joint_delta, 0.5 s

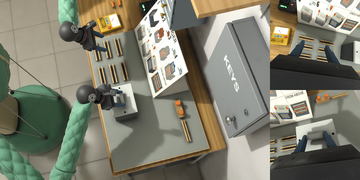R joints 44 48 -41 129 -141 90 48, 734 -221 151, 66 8 -75, 13 -99 1, 55. L joints 98 38 -98 131 -126 91 101, 673 64 191, 63 8 -78, 12 -99 0, 69. Torso joints 663. Camera 796 -669 1499, 1 34 -94, 99 -11 -3

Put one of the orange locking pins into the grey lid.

R510498504500510510499515
